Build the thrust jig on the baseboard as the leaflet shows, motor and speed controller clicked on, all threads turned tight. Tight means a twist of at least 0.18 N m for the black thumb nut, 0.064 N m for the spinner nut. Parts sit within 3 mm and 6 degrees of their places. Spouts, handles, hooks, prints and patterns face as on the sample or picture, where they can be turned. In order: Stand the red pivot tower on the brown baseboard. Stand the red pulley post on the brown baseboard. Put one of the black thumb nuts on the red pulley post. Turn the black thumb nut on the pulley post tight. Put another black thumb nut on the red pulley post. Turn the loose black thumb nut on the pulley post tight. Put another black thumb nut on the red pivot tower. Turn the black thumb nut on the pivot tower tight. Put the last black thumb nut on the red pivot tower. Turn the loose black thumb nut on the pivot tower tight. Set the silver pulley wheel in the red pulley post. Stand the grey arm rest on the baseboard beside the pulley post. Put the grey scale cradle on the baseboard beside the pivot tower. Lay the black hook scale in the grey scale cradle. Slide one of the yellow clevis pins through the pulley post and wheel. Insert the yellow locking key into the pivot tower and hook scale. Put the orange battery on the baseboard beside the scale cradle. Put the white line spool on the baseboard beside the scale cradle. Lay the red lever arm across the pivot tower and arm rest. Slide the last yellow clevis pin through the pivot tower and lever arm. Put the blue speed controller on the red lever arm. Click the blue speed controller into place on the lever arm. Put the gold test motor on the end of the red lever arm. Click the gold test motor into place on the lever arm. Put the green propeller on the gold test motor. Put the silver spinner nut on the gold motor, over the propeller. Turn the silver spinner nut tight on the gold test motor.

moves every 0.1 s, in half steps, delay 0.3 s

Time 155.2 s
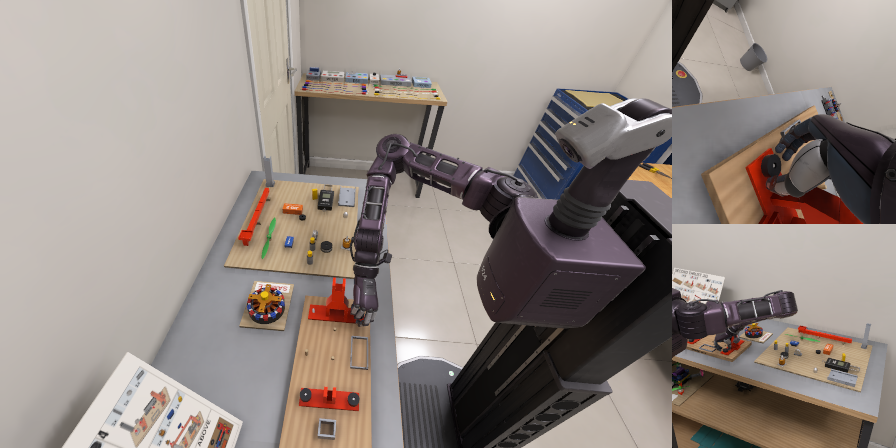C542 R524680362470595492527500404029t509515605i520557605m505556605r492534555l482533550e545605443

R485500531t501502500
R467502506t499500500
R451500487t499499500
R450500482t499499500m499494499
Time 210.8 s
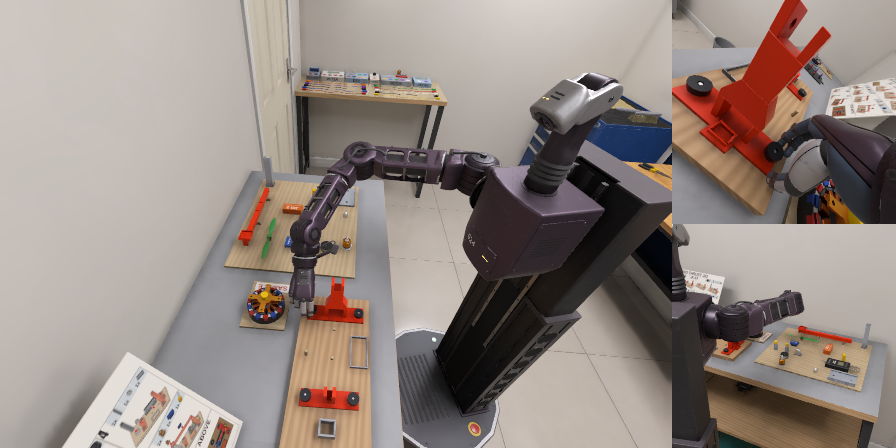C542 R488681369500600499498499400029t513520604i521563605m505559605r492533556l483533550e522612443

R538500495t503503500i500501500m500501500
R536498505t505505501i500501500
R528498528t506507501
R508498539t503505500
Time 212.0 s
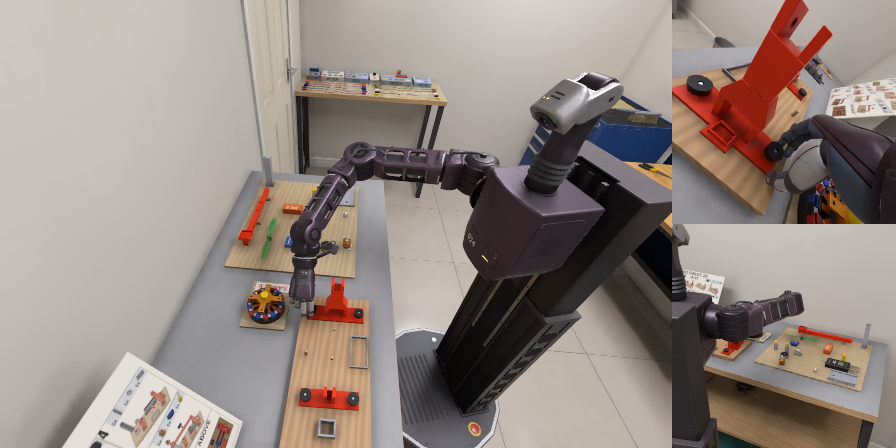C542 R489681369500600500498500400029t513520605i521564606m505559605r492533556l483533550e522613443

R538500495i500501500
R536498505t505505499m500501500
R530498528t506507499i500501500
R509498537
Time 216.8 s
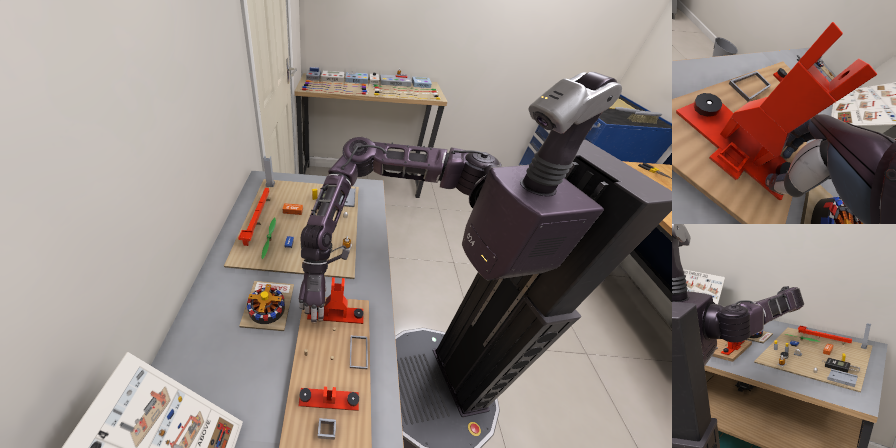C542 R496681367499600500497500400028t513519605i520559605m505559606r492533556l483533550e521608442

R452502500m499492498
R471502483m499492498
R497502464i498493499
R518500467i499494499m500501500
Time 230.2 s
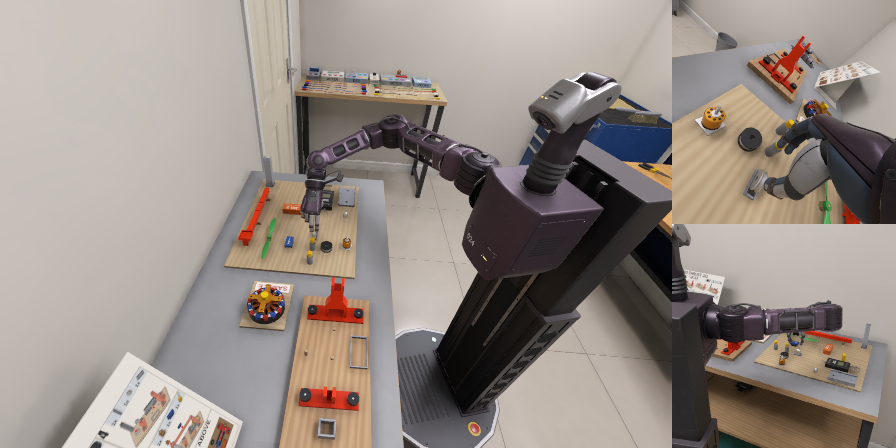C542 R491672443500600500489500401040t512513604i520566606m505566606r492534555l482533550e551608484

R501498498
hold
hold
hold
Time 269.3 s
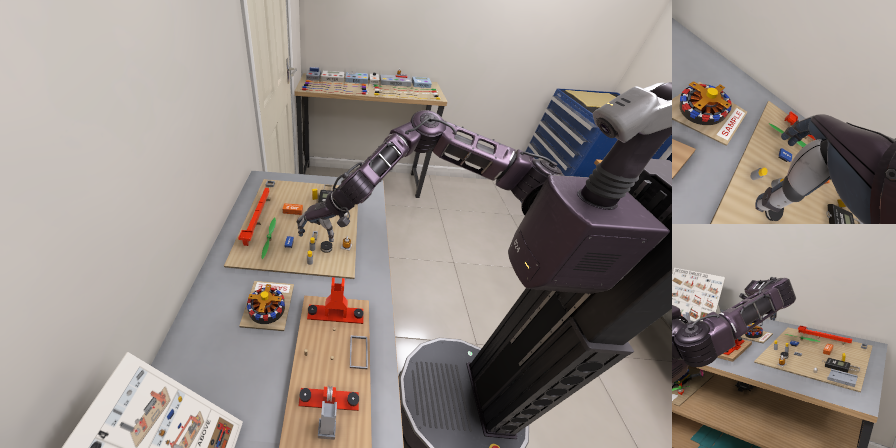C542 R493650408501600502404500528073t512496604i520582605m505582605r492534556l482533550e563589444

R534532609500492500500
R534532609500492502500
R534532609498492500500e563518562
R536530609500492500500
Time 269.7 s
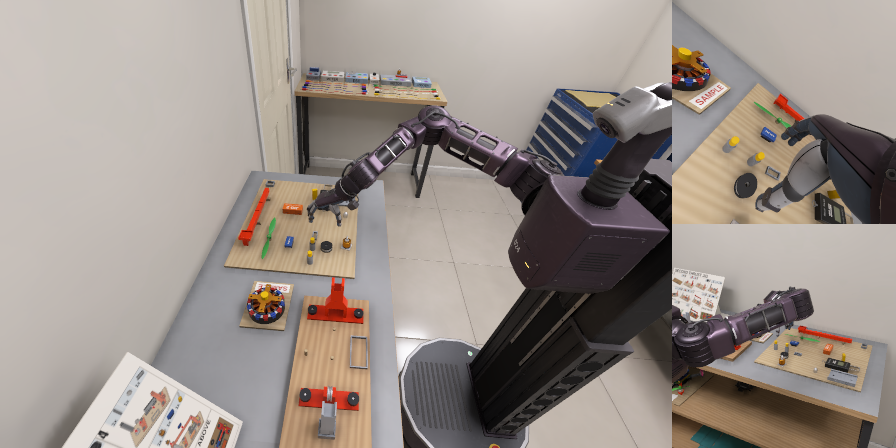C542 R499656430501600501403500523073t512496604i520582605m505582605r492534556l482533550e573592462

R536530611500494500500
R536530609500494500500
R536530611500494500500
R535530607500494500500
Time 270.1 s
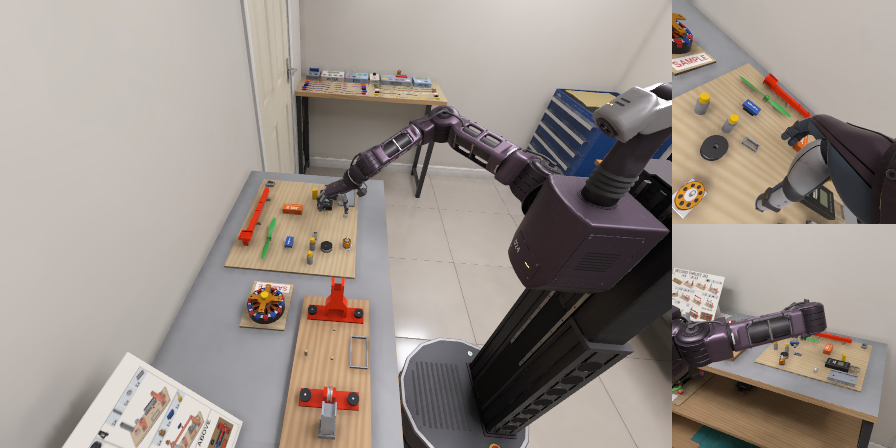C542 R506663452500600501401500517073t512496604i520582605m505582605r492534556l482533550e585597475

R536530609500494500500
R536530609500494500500
R534528609500494502500
R532528601500494502500
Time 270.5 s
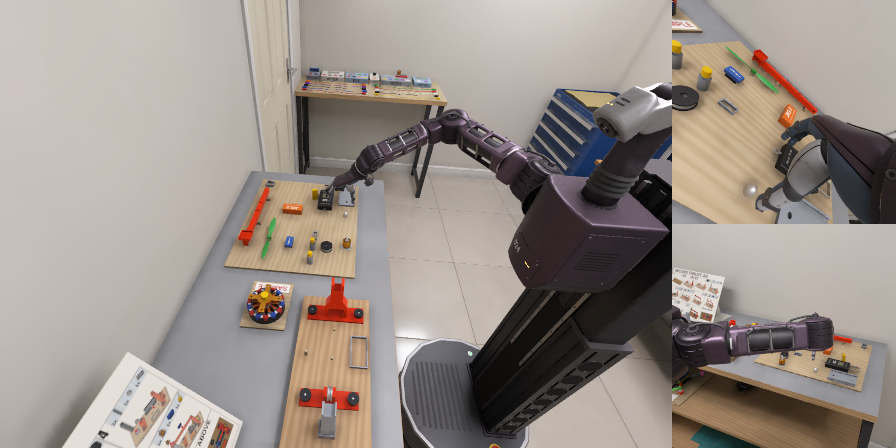C542 R513669474500600500401500513073t512496604i520582605m505582605r492534556l482533550e597602483

R523530577500494500500
R514530548
R507520519
R503508503
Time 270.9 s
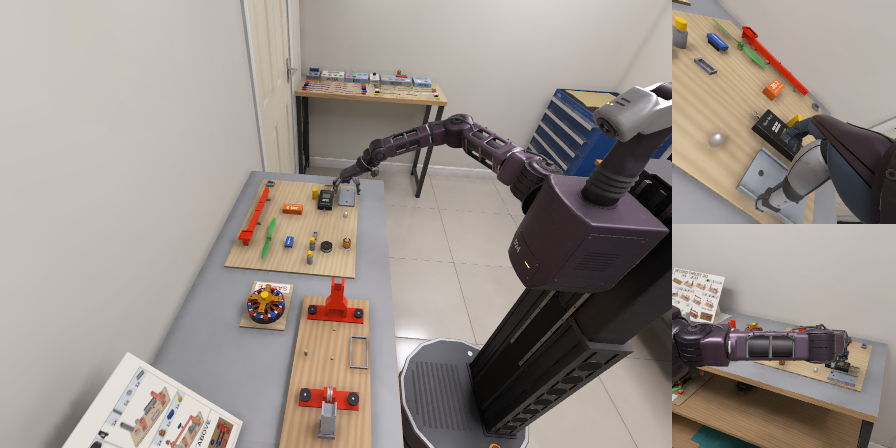C542 R519675495499600500400499509073t512496604i520582605m505582605r492534556l482533550e604606486

hold
hold
hold
hold
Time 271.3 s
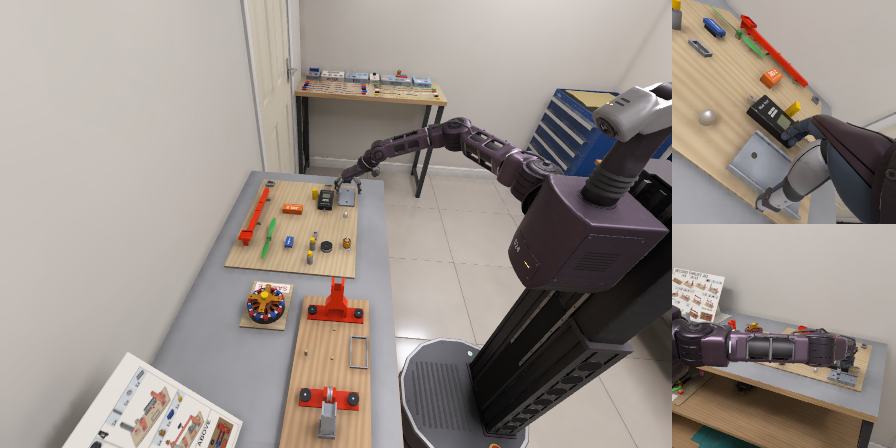C542 R520679500500600500400500508073t512496604i520582605m505582605r492534556l482533550e604609486

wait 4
R501498496
hold
hold
hold
R499510496
R497522495
R497528495
R499526496
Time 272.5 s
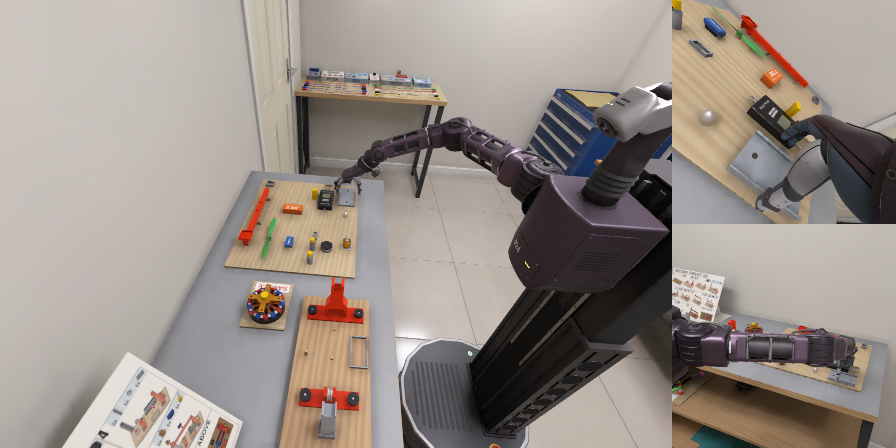C542 R520679499500600500400500508073t512496604i520582605m505582605r492534556l482533550e603609486

R501516498
hold
R501498498
hold
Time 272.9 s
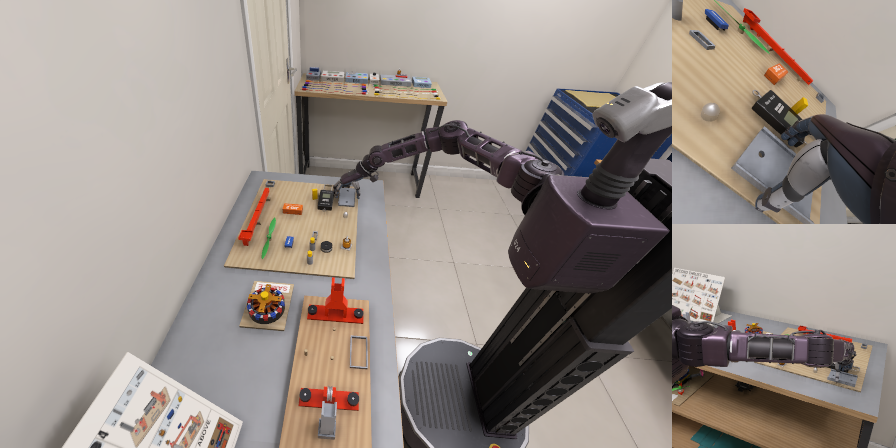C542 R519684499500600500400500508073t512496604i520582605m505582605r492534556l482533550e601611485

hold
Rt500505500i500494500m500495500
hold
Rt500505500i500494500m500495500
Rt500505500i500494500m500495500
Rt500505500i500494500m500495500
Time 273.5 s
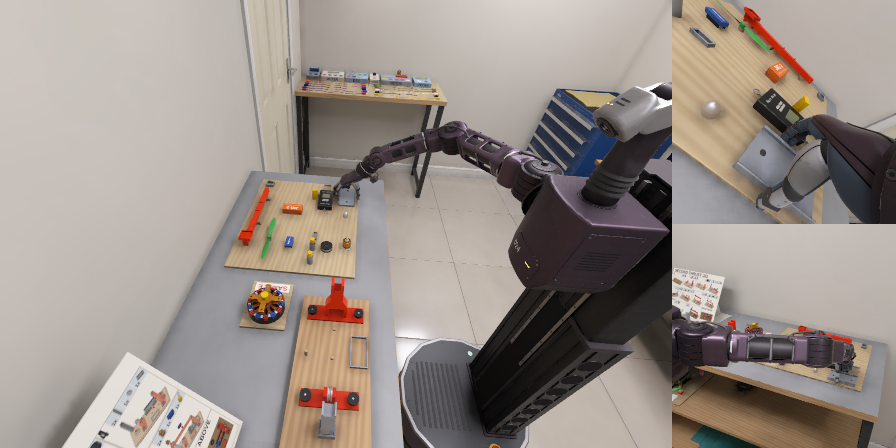C542 R519685499500600500400500508068t513499605i520579605m505580605r492534556l482533550e601612485

Rt500501500i500499500m500499500
Rt500507500i500497500m500498500
Rt501514501i499495501m500496500r500500497l500500498
Rt501518500i499492501m500493500l501500498
Ri499491500
Ri499490500m500492499r500500498l501501498
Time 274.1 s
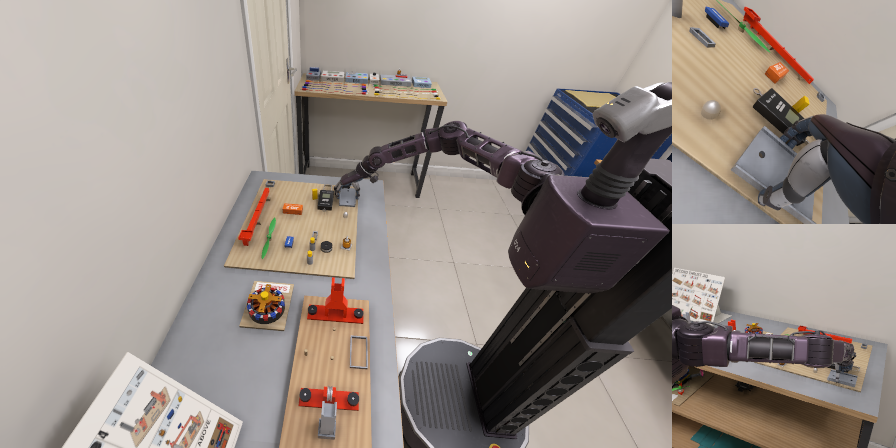C542 R519685499500600500400500508061t512501604i520575605m505576605r492534556l482533550e601612485

Rr500500498
Rr500500498l500500498
hold
Ri500491500r500500498l500500498
R501496496
R502480493
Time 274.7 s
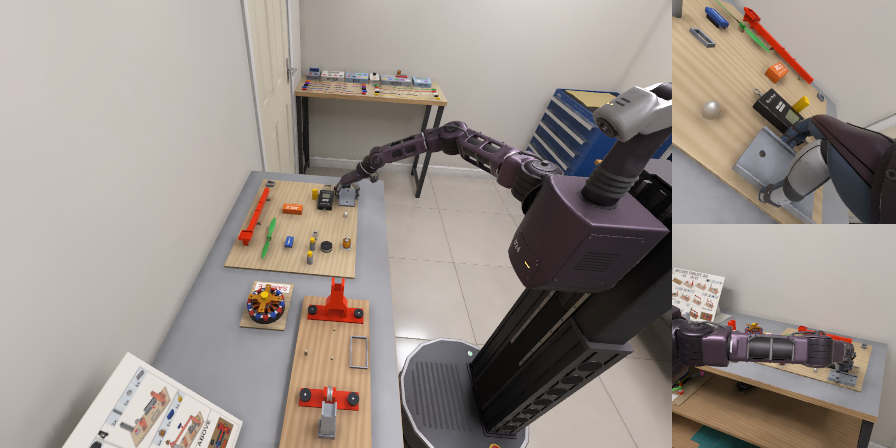C542 R519685499500600500400500508059t513503605i520575605m505575605r492534551l482533546e601612485

R504462483r500501498l500501499
R505452455500498500500
R506450424
R504450402500496500500
R502450394500494502500r499501499l500501499e511472501
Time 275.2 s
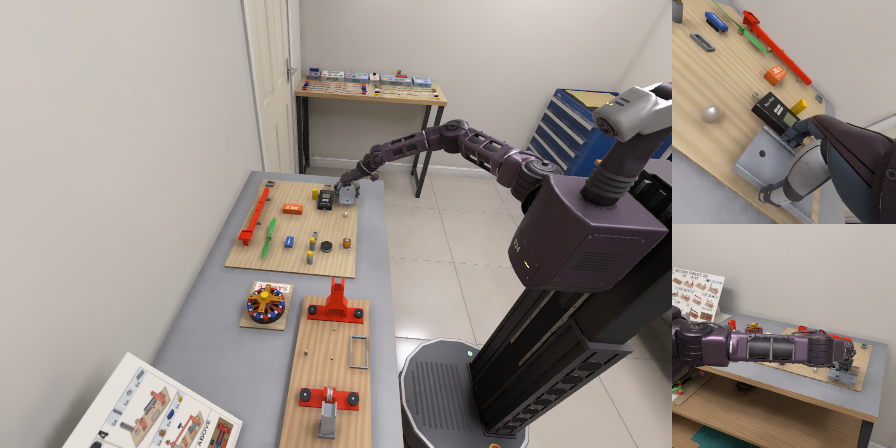C542 R519681498500600500400500508059t513503605i520575605m505575605r492534549l482534544e603610486

R502450392498494500500e500476500
R499450391498496500500e491480496
R499452389498496500500e482482492
R497454389500496500500
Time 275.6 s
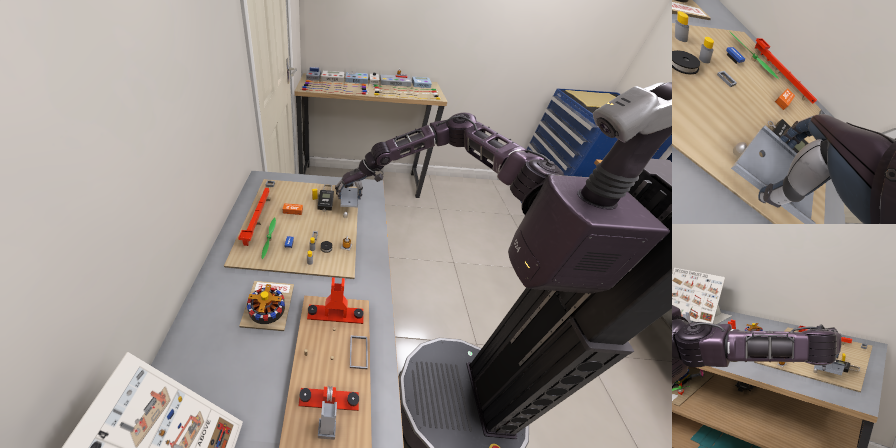C542 R520672481499600500400499505059t513503605i520575605m505575605r492535548l482535543e606605487

R497454389500494500500
R497454389
R495454390498496500500
R495456390498496500500e449472470
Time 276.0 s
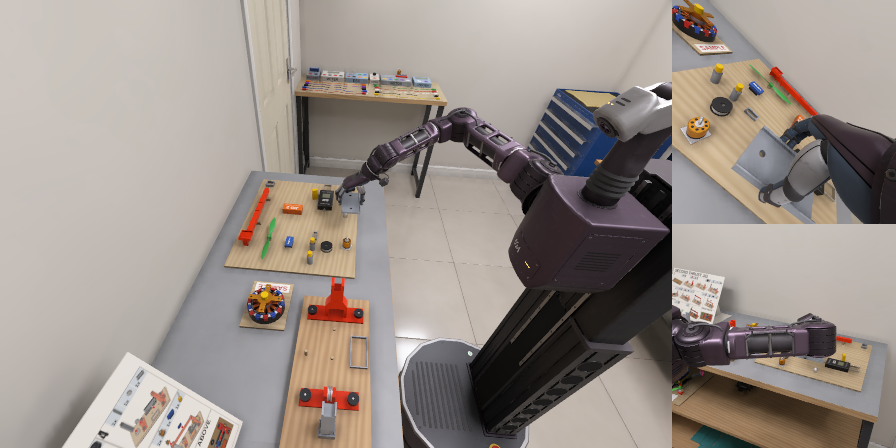C542 R520663460499600500400499502059t513503605i520575605m505575605r491536547l482535543e603601486

R493456388500496500500e446466464
R493456388500496500500e442466457
R495456388500496500500e440468451
R495458390500496500500e444468448
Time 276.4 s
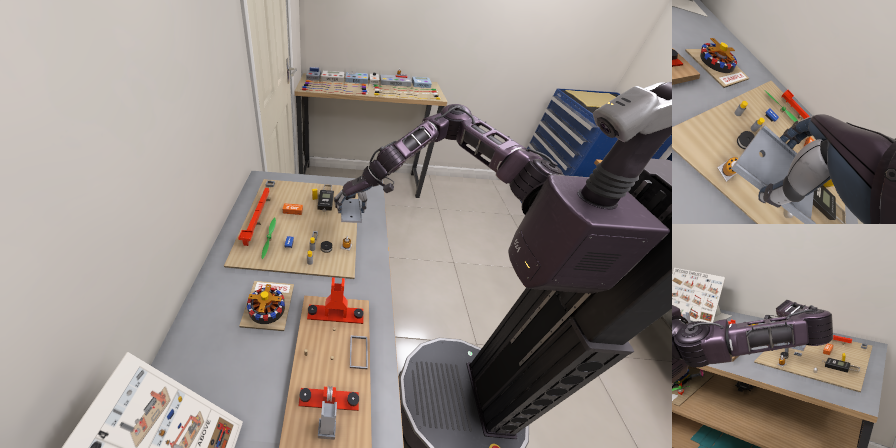C542 R519654439499600499400499499059t513503605i520575605m505575605r491536547l482535543e594596481

R493460390500496500500e441468438
R492460387498496500500e444466432
R492460387
R492460387500498502500
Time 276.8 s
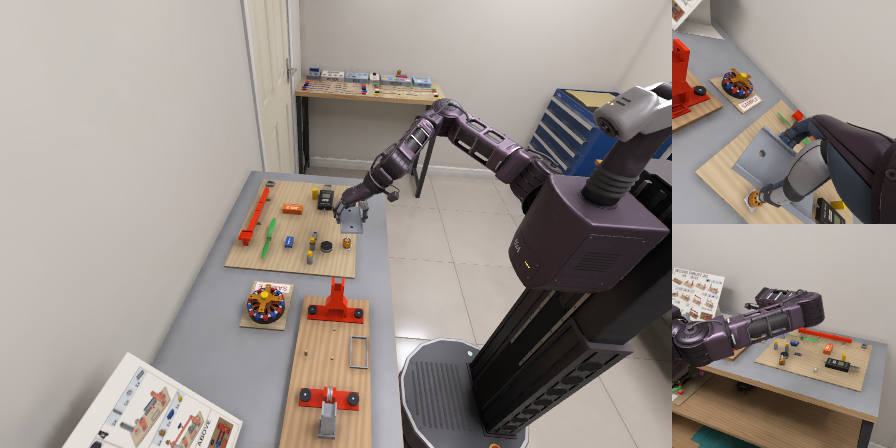C542 R517646417499600499400499497059t513503605i520575605m505575605r491536547l482535543e582590471

R492462387500498502500
R490464387
R490466385500498500500e462474404
R490470385e471464394
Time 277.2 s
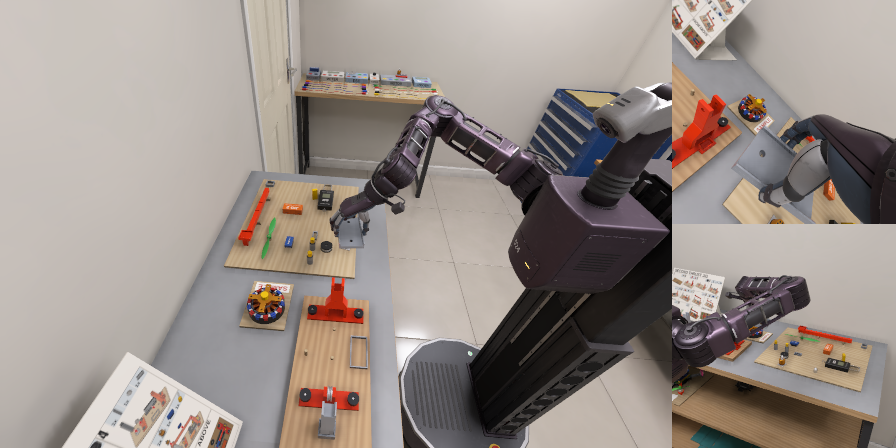C542 R515638396498600499400498495059t513503605i520575605m505575605r491536547l482535543e571583457

R489474383e480460387
R488478386500502502500e484476387
R485490384500504500500e483498385
R484508387500504500500e482522387
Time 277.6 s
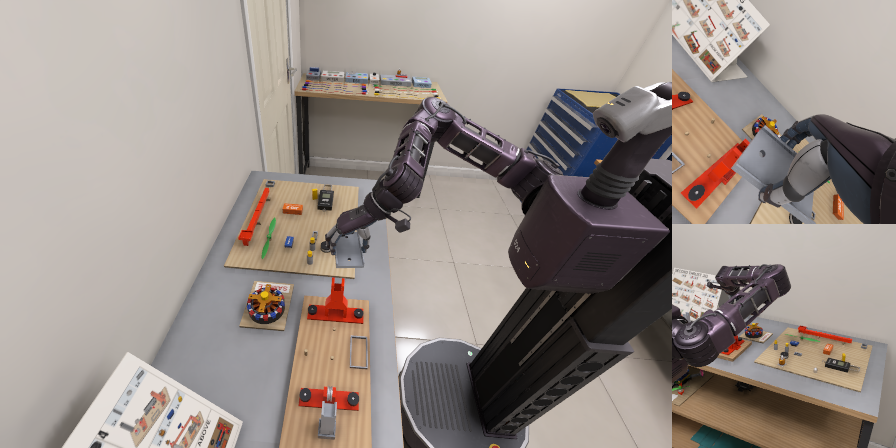C542 R513632373499600499400498494059t513503605i520575605m505575605r491536547l482535543e563578437

R481538402500506500500e480552402
R483566424500510500500e476584421
R485594456500510500500e478600452
R489610482498510500500e482600476
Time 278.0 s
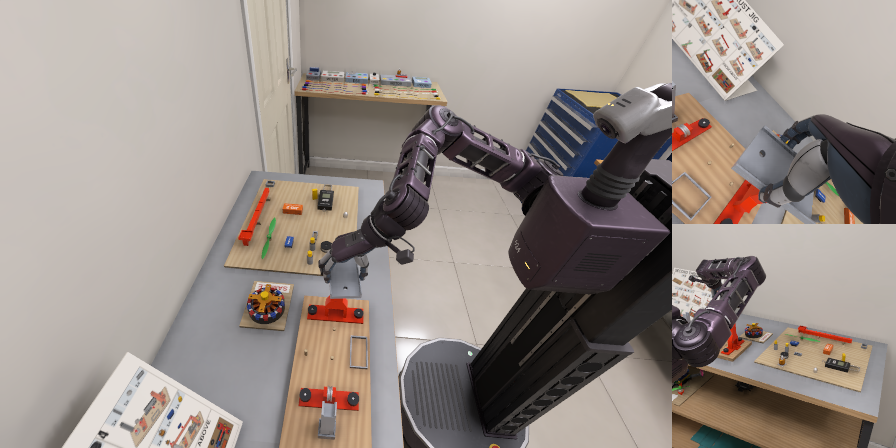C542 R510630351499600500400499496059t513503605i520575605m505575605r491536547l482535543e560577415

R494616500498508500500e488594495
R498614507
R502612508500502500500
R501606506e502594500
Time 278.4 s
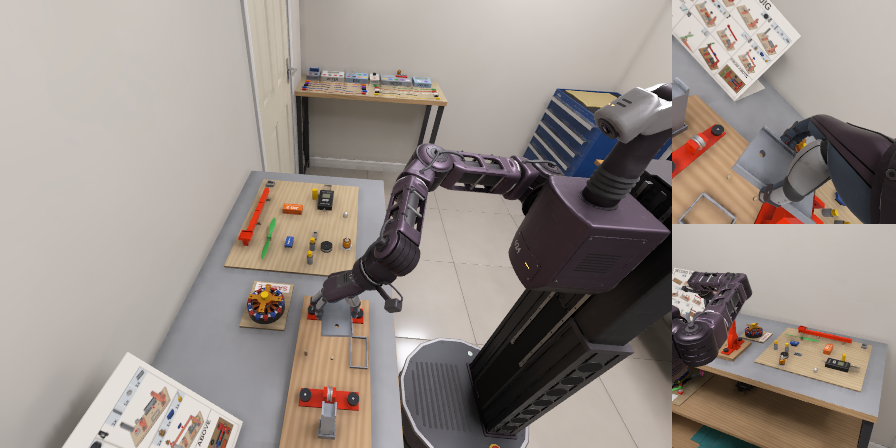C542 R506646340500600500400500502059t513503605i520575605m505575605r491536547l482535543e556594403

R501588504500502502500e505590497
R500566502e510572498
R502536500
R504512499500500500500
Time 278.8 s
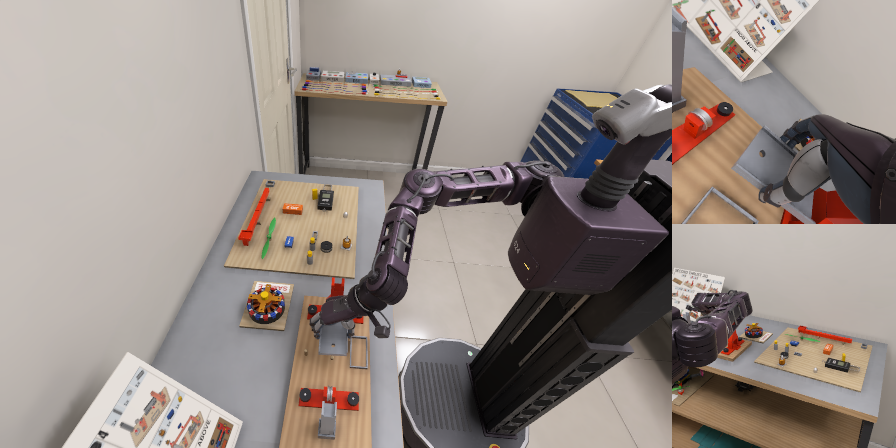C542 R506669341500600499400500505059t513503605i520575605m505575605r491536547l482535543e555611403

hold
R502498500
hold
hold
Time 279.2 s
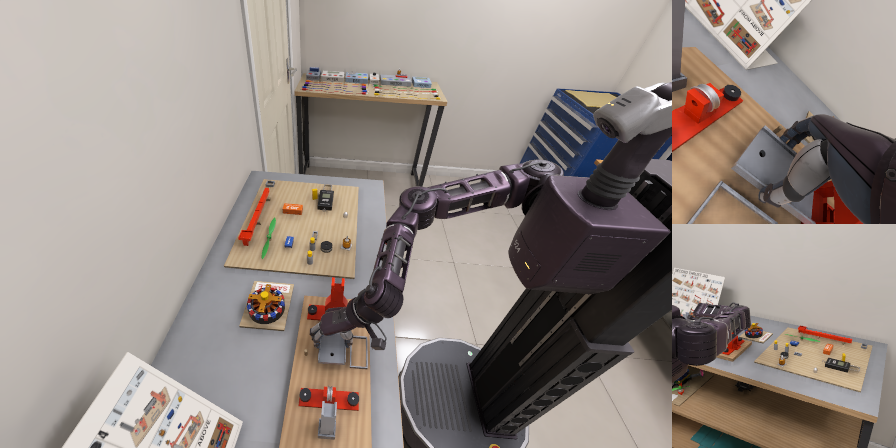C542 R506678342500600500400500506059t513503605i520575605m505575605r491536547l482535543e557621402

hold
hold
R502498501
hold
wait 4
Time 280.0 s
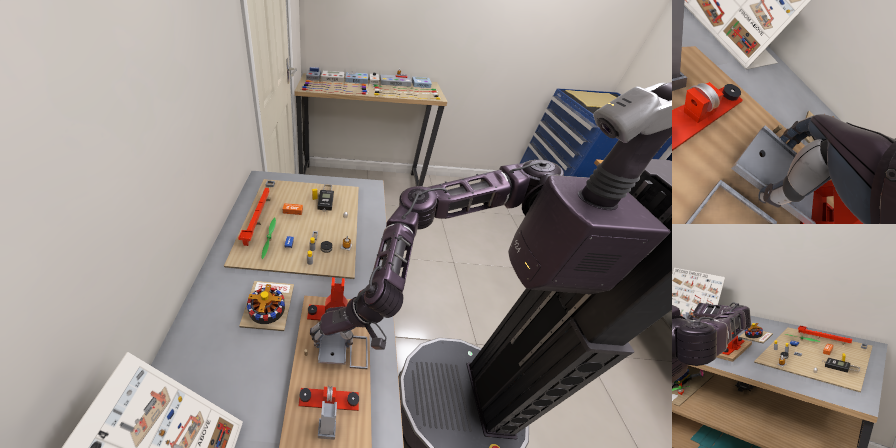C542 R506678342500600500400500506059t513503605i520575605m505575605r491536547l482535543e557620403

hold
R504502499500500498500
R505506497501500496500
R503508497
R503506497
R502506500
R502506500
R502506500
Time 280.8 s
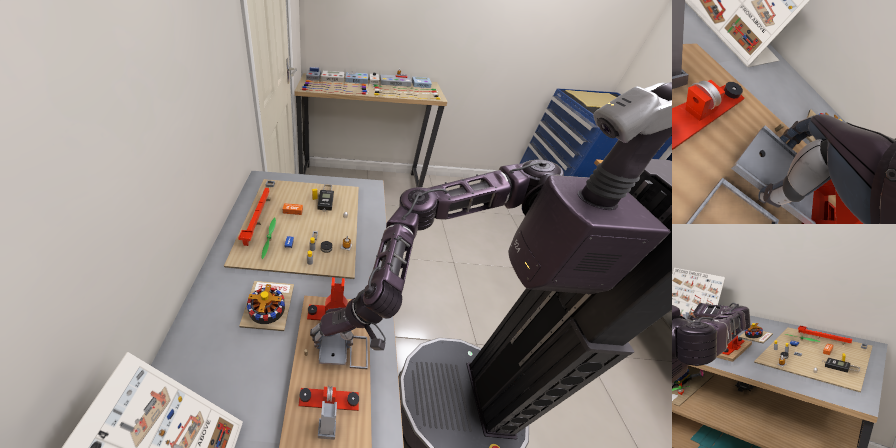C542 R506679342502600500400502506059t513503605i520575605m505575605r491536547l482535543e557621402

R504506499
R504506499
R504508499
R502508500500500500500t499515500
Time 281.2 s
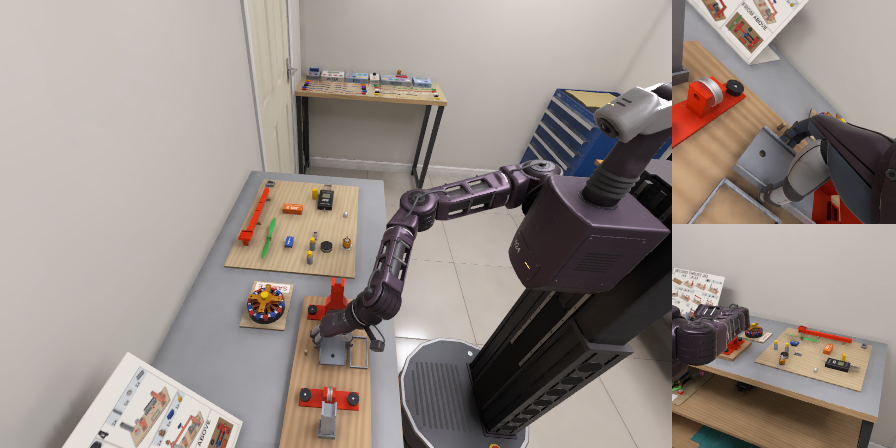C542 R506680342502600500400502506059t513503605i520575605m505575605r491536547l482535543e557622402

hold
hold
hold
hold
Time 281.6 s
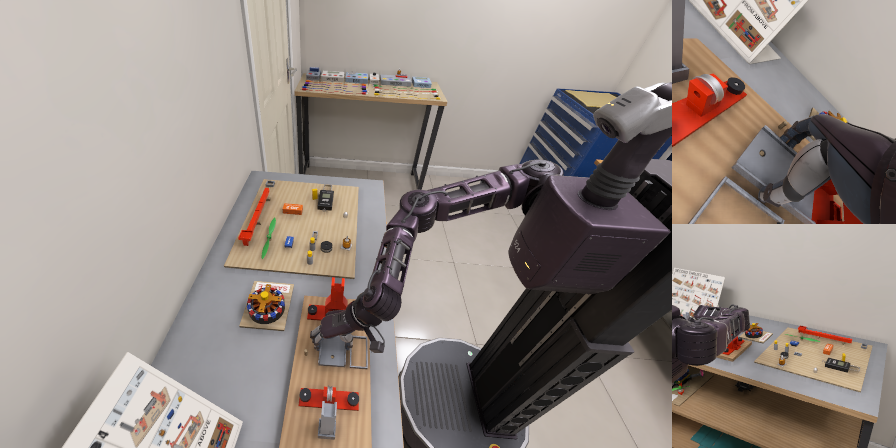C542 R506681342502600500400502506059t513503605i520575605m505575605r491536547l482535543e557622402

Rt500508500i500495500m500496500
Rt500501500i500500501m500500501
Rt500498500i500502500m500502500
Rt500497500i500503500m500503500
Rt500497500
Rt500499500
Rt500499500i500502500m500502500r500500503l500498502
Rm500501500r500499503l500499502
Rt500499500r500498506l500499504
Rr500500503l500499502
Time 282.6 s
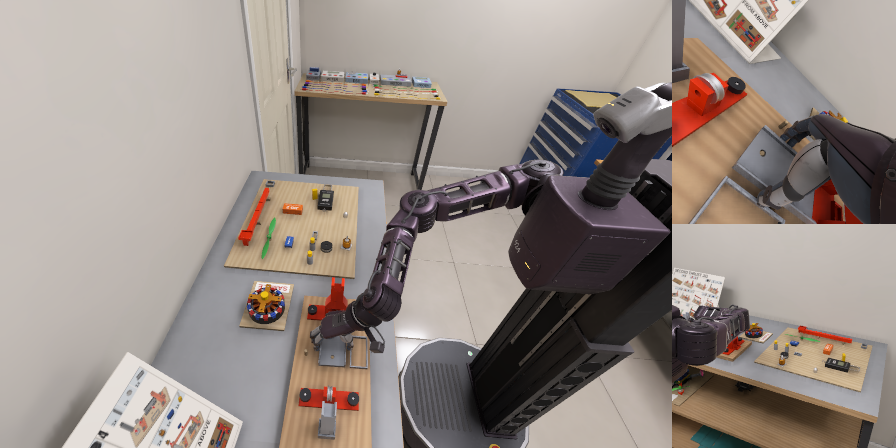C542 R506681342502600500400502506067t512500605i520579605m505579605r491536547l482535543e557623402

Rr500500503l501498503
R502496500l501499503
R500480500r500500502l501500503
R497458503
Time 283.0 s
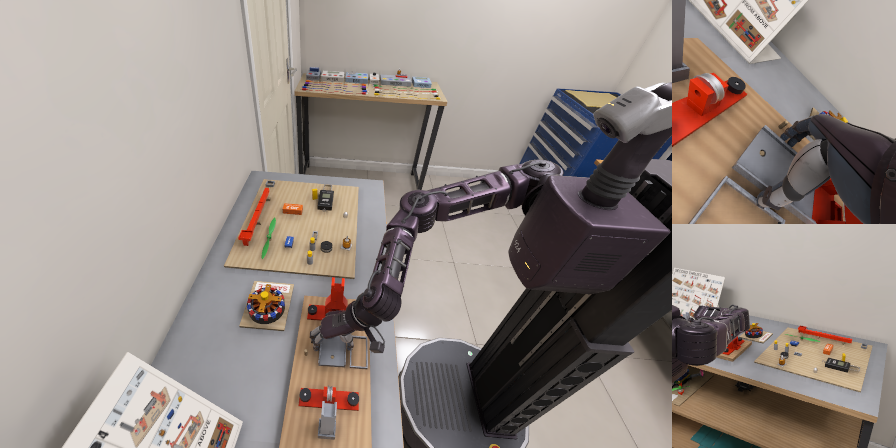C542 R506681342502600500400502506069t512499605i520580605m505580605r491534552l481534546e557623402

R479438516502500500500r500500501
R462428530504502499500
R448426548r500499501
R443430560504502501500
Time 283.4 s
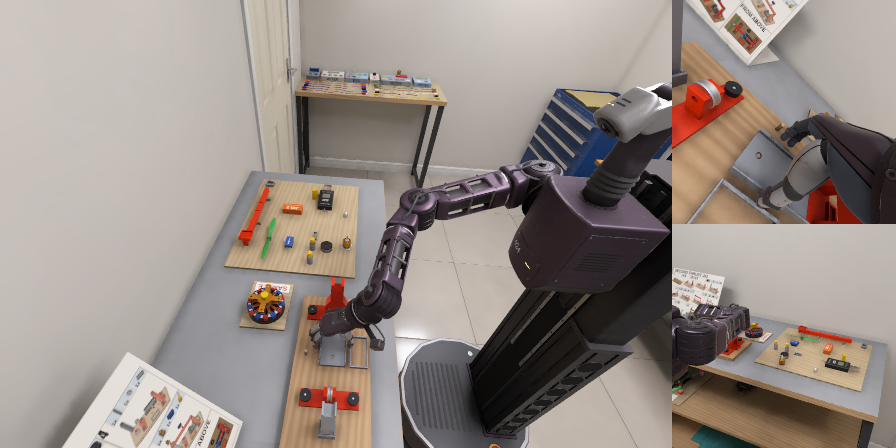C542 R506678342501600500400501506069t512499605i520580605m505580605r491535554l482533549e557621402

R442438572506502500500e496456534
R445446584506502500500e495450536
R451454591506502499500e497458544
R455460598e498472548
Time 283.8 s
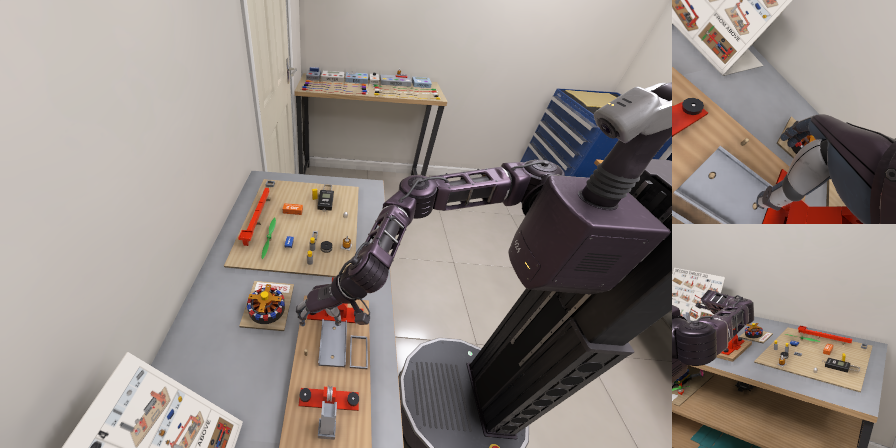C542 R496664350502600502400502507069t512499605i520580605m505580605r491534555l482533550e555613406

R462472602506500500500e502482555
R465478606
R473488608506500500500
R478492611504502499500
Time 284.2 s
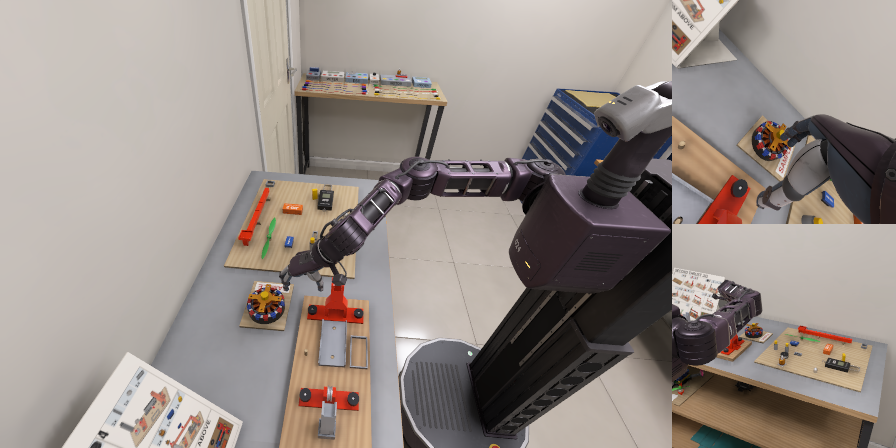C542 R486655368503600506400502508069t512499605i520580605m505580605r491534556l482533550e554605414

R484500609504502499500
R487504613504502499500
R493510611504500501500
R497514612504500501500
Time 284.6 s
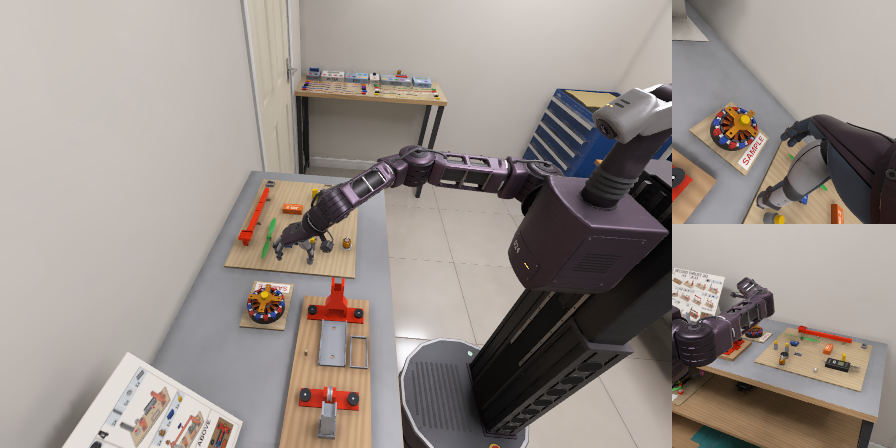C542 R480652390503600509400502508069t512499605i520580605m505580605r491534556l482533550e555604426

R502518613504500501500
R505520612504500499500
R511522609504500499500
R515524610e531508558
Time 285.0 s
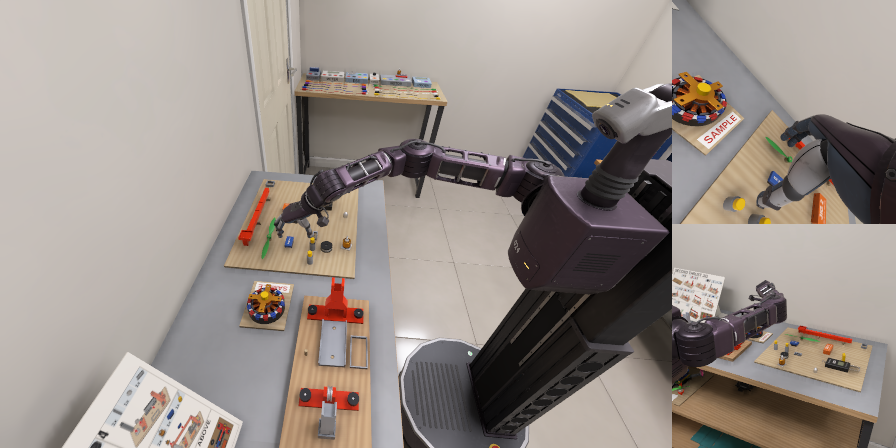C542 R477653412503599512400502509069t512499605i520580605m505580605r491534556l482533550e559606439

R517526609504500501500
R521528606
R525530607504500501500
R529530606504500501500
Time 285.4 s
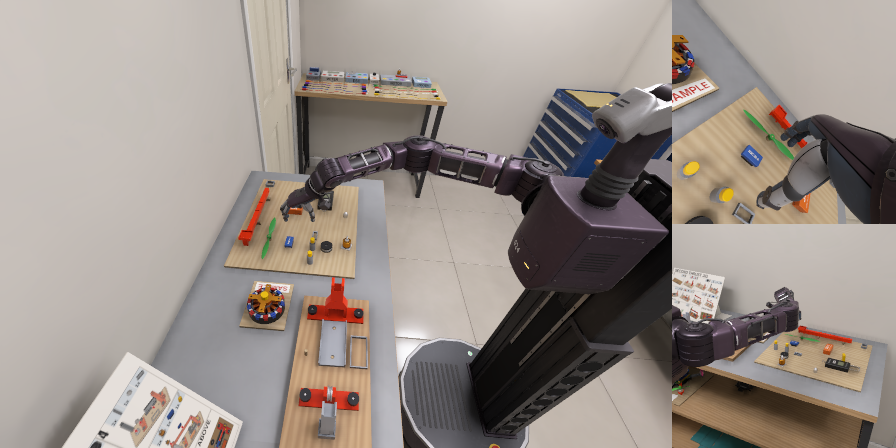C542 R479658435503599514400502509069t512499605i520580605m505580605r491534556l482533550e564609451

R533530605
R536530602504500501500
R540530601504500501500e537510542
R545530598504500501500
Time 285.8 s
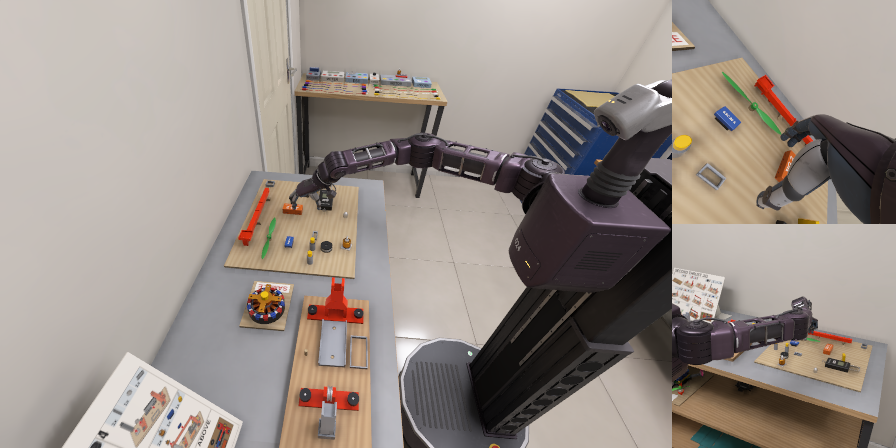C542 R483664457503599516400501509069t512499605i520580605m505580605r491534556l482533550e571612461

R549530597504500501500
R551528588504500501500
R540530562
R526530537
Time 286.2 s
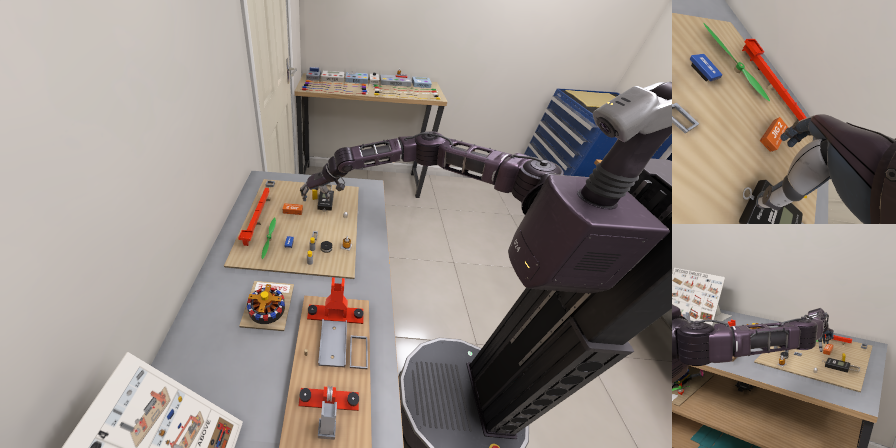C542 R490670477502598519400501509069t512499605i520580605m505580605r491534556l482533550e579614470

R512520514
R505508503
R503500497
hold
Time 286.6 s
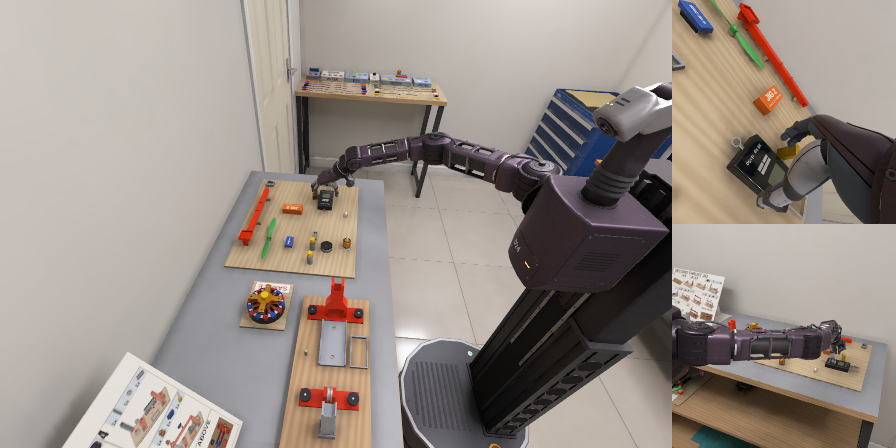C542 R498677491502598520400500508069t512499605i520580605m505580605r491534556l482533550e585617475

hold
hold
hold
hold
